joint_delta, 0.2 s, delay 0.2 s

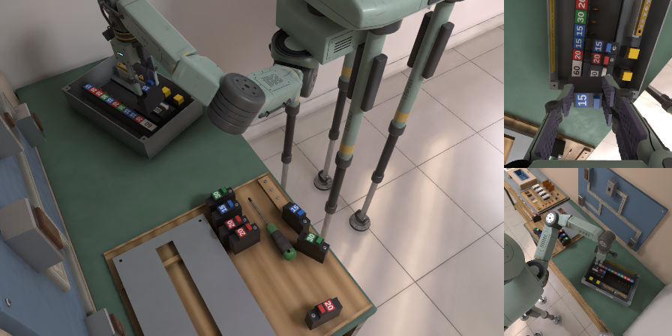R joints -36 115 67 108 58 103 -17, 590 -176 194, 0 1 -100, -90 -44 0, 39. Torso joints 560. Base. Camera 792 680 923, -32 -51 -80, -84 54 -1

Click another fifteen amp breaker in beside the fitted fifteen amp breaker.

R650510565411531482518491
